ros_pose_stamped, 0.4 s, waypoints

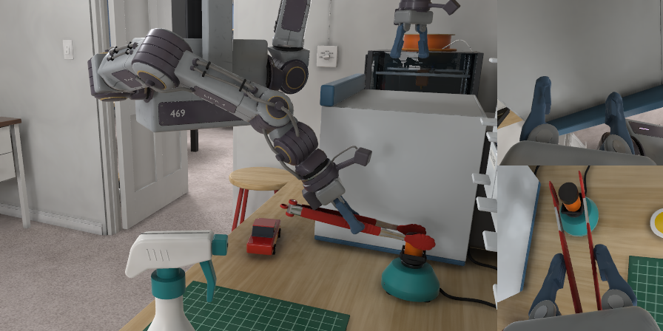R 472 110 137, 31 54 -79, 87 -50 0, 36. L 289 398 428, 0 0 -100, 0 -100 0, 72. Base. Camera 1077 -416 451, -86 44 -26, 45 89 1
right_pose: {position: {x: 0.4723, y: 0.1100, z: 0.1366}, orientation: {x: -0.819, y: -0.471, z: -0.282, w: 0.164}}
right_gripper: {position: 0.0360}
left_pose: {position: {x: 0.2894, y: 0.3976, z: 0.4278}, orientation: {x: 1.000, y: 0.000, z: 0.000, w: 0.000}}
left_gripper: {position: 0.0720}
base: {forward: 0.0000, left: 0.0000, turn_left: 0.000}

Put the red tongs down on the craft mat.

right_pose: {position: {x: 0.4663, y: 0.0900, z: 0.1866}, orientation: {x: -0.838, y: -0.442, z: -0.283, w: 0.150}}
right_gripper: {position: 0.0339}
left_pose: {position: {x: 0.2895, y: 0.3976, z: 0.4278}, orientation: {x: 1.000, y: 0.000, z: 0.000, w: 0.000}}
base: {forward: 0.0000, left: 0.0001, turn_left: 0.000}
